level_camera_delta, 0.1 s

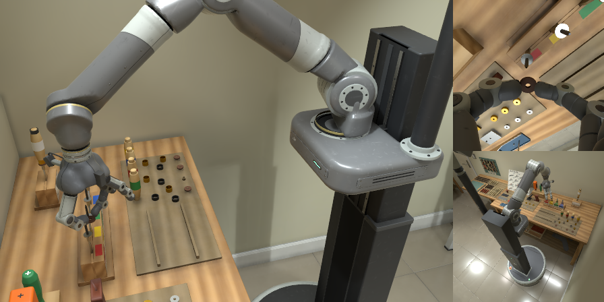R -316 681 772, -1 100 0, 48 0 88, 15, tips 0 -21 158, 30 111 168, 0 18 160, -30 111 168. Base. Camera 1721, 1 54 84, 100 -1 0

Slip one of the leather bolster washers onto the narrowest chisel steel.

R484509506499500498485t500503499i500500500m500497499r500500500 B500500500
